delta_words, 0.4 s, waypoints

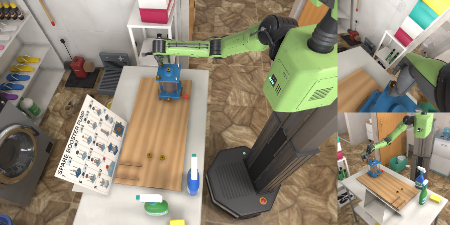R -120 960 967, 0 100 0, -9 0 100, 29, tips 10 13 125, 15 72 126, 7 44 74, -10 40 66. Base. Camera 1169, -6 84 54, 100 7 0

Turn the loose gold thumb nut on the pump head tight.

R right 8 away 21 cw 8 close 9t509510500i500500500m500500500r500500500
